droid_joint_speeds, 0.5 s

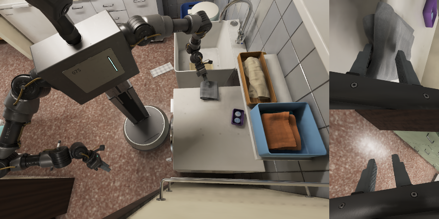R joints 49 60 -93 129 -24 -56 10, 418 -271 120, 54 16 -83, 80 24 56, 28. L joints 5 73 -112 81 70 -7 -24, 235 603 26, 80 -2 -60, 56 -34 76, 43. Torso joints 925. Base. Camera 683 99 1042, -40 11 -91, 51 85 -12

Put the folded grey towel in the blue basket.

[0.00, 0.00, 0.00, 0.00, 0.00, 0.00, 0.00, 0.75, 0.00, 0.00, 0.00, 0.00, 0.00, 0.00, 0.00, 0.72, 0.000, 0.000, 0.000, 0.000]
